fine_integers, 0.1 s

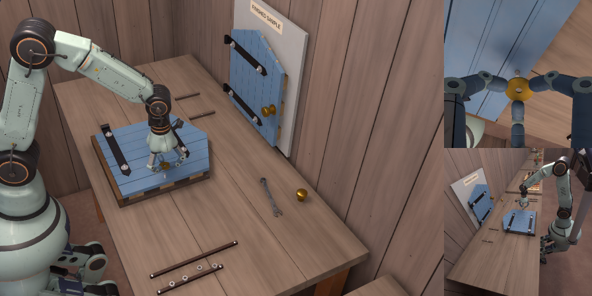R 370 -111 95, 0 0 -100, 0 -100 0, 31, tips 0 -23 132, 21 12 132, -20 11 132. Base. Camera 51 -1123 1070, 35 68 -65, 89 -45 2
36962,-11056,9510,31394,-9,37,3052,0,-2311,13218,2114,1159,13189,-1961,1116,13214,0,0,0

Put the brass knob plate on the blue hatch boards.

36978,-10969,8952,31458,-19,22,1564,0,-2199,13124,1775,1047,13028,-1608,945,13016,10,6,1
